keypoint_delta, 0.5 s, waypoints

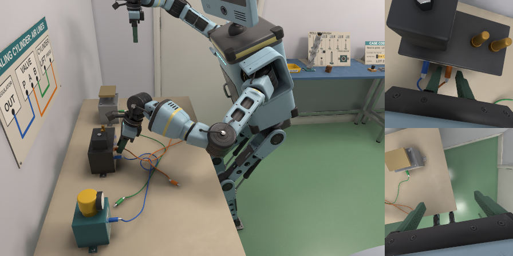R -256 375 1336, 0 100 1, -18 -1 98, 110. L -241 656 820, -40 91 -6, -18 -1 98, 32. Base. Camera 715, 3 56 83, 100 -6 0

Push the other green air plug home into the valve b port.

R500500500 L508481499500500499501500499 B500500500
